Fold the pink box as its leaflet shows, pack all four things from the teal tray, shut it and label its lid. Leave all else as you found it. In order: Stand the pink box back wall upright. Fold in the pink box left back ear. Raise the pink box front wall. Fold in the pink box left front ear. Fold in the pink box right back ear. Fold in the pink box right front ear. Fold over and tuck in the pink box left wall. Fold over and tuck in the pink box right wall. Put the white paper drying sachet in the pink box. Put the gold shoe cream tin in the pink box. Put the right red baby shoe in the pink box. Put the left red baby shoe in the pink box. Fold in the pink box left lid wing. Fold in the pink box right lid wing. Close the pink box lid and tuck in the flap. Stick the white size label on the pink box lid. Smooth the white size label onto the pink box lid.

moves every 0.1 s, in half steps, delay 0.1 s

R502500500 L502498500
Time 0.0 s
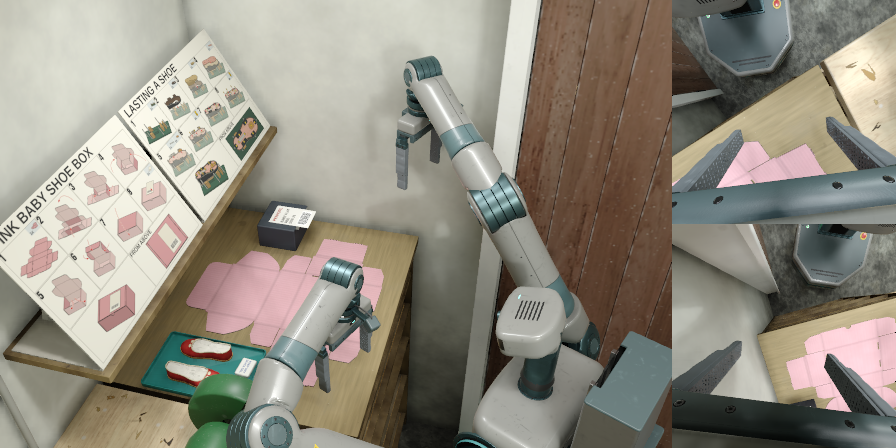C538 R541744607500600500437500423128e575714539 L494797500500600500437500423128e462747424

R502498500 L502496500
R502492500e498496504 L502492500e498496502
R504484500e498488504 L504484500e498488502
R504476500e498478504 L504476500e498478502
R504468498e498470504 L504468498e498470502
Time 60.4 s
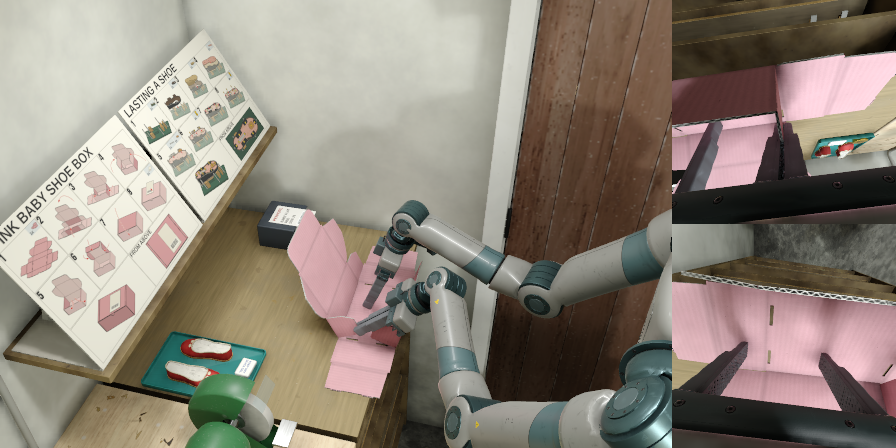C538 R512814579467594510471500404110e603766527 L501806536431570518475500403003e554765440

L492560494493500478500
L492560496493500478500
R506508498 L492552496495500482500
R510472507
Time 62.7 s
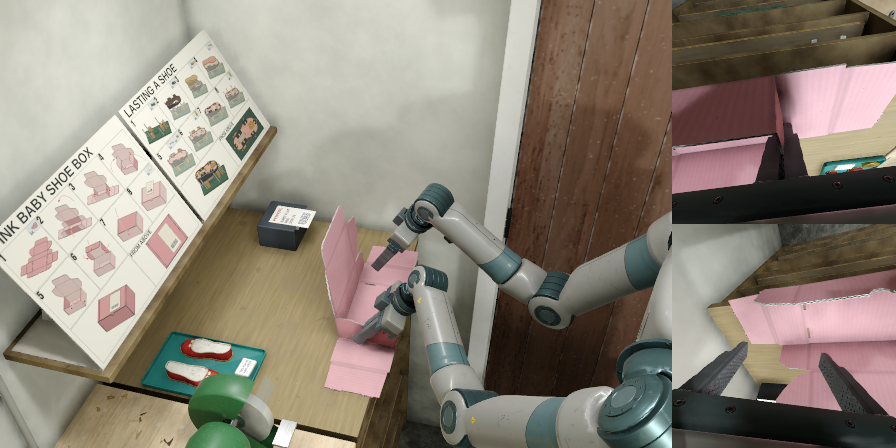C538 R522790589466586539441512420110e610772524 L501813536443580515475500403003e552763442

R498500500500500500460
R498500500500500500460
R498500500500500500460
R500500498500500500460
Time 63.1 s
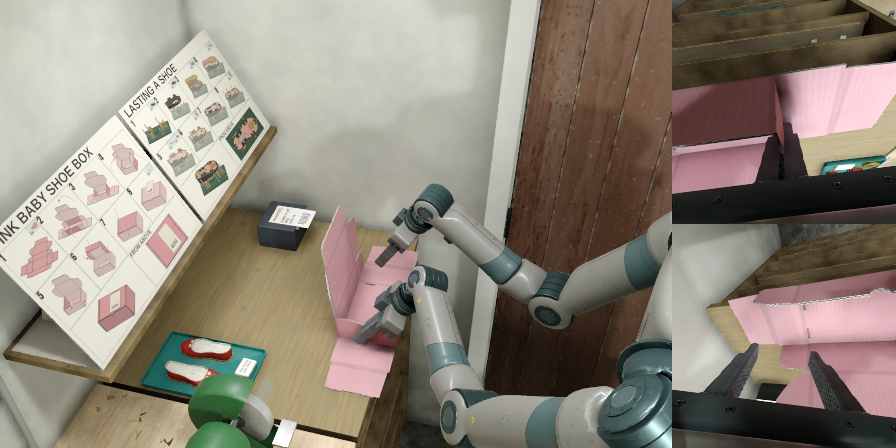C538 R522790589466586539441512420070e610772524 L501813536443580515475500403003e552763442

R500500498500500500460
R500500498500500500470
hold
hold
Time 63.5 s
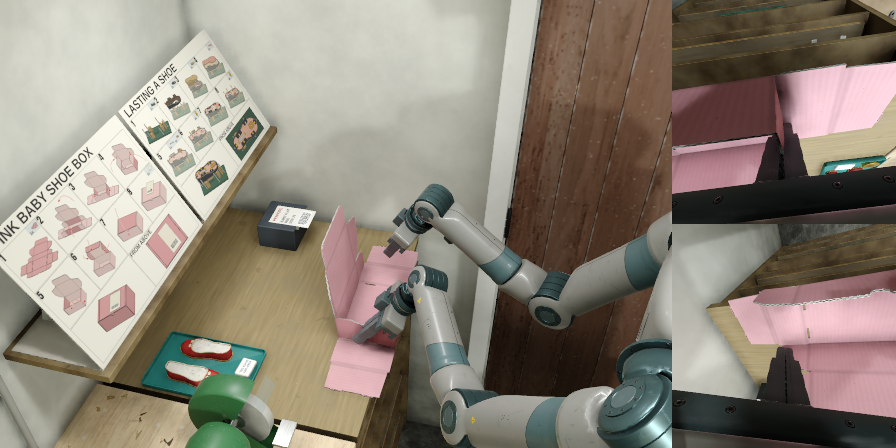C538 R522790589466586539441512420000e610772524 L501813536443580515475500403003e552763442

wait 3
R477506521502494506500
R443514551505484514500
R413524577509476521500
R399530588513472525500
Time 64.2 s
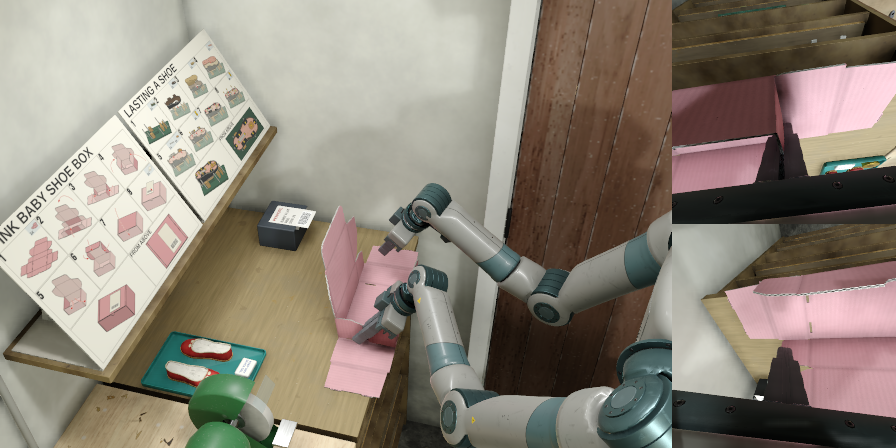C538 R517792594460583538444511418000e610771525 L501813536443580515475500403003e552763442

R401538576513472525500
R411550555513474525500
R446552535509486517500
R490544525504502506500
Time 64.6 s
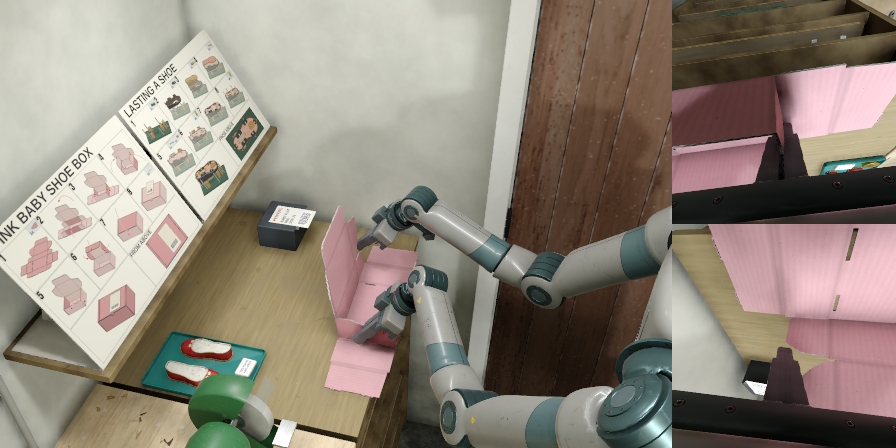C538 R501799606444575536457510411000e607765533 L501813536443580515475500403003e552763442

R529532510498520494500
R549524493495534486500
R546524465489532479500
R538532440481524477500
